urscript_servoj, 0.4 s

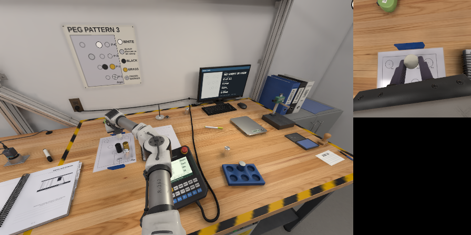R joints 17 88 -93 50 -105 55 29, 1040 117 942, 56 10 -82, 16 -99 -1, 30. Torso joints 677. Base. Head -18 32. Camera 255 -28 1491, 81 -26 -53, -31 -95 0
servoj([0.2944, 1.5422, -1.6176, 0.8662, -1.8298, 0.9680, 0.5097])
rq_move(186)
set_torso([0.677])
set_base([0.000, 0.000, 0.0000])
set_head([-0.3130, 0.5586])

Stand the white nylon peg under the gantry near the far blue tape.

servoj([0.2932, 1.5218, -1.6278, 0.8626, -1.8419, 0.9476, 0.5151])
rq_move(253)
